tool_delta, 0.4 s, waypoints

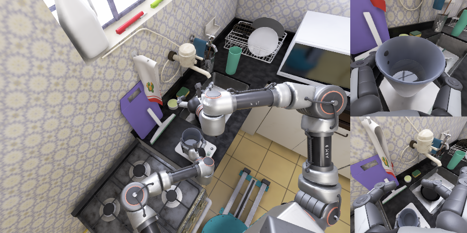R 10 605 490, -29 42 86, 95 -1 32, 50, tips 0 -35 130, 23 103 129, 0 33 132, -23 102 129. L 8 930 419, -22 31 92, 97 0 24, 92, tips 0 58 145, 23 -51 147, 0 -51 146, -23 -52 147. Base. Camera 1070, -8 84 53, 100 9 0

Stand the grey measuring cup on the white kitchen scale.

R500503502500499500499t500500500i500500501m500500500r500500500 L500502501501500500485t500483501i500508501m500507500r500507500
